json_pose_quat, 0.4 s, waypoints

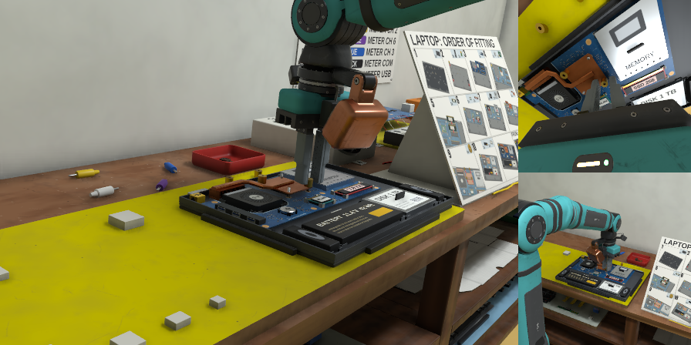R 566 -147 855, 0 1 -100, -55 -83 -1, 18. Camera 317 675 1086, 36 -90 -27, -91 -39 10
{"arm": {"position": [0.566, -0.147, 0.855], "rotation": [0.003, -0.958, 0.288, -0.001], "gripper": 0.018}}

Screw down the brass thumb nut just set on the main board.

{"arm": {"rotation": [-0.001, -0.958, 0.287, 0.001], "gripper": 0.000}}
